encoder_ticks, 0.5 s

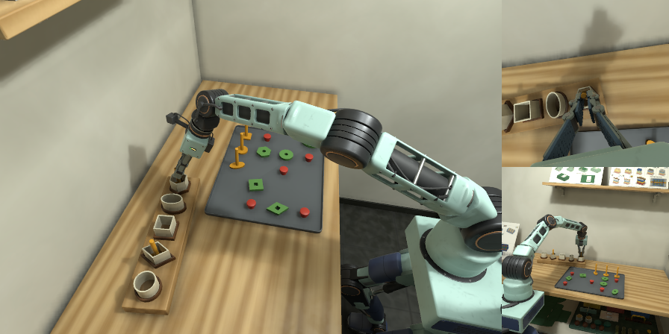R joints -3 59 -38 54 -128 -56 -45, 791 -127 934, 44 7 -89, 16 -99 0, 11. Torso joints 302. Base. Camera 454 461 1606, 13 -69 -71, -98 -20 1
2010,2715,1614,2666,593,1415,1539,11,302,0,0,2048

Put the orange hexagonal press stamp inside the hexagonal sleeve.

2011,2722,1613,2659,590,1411,1543,27,302,0,0,2048
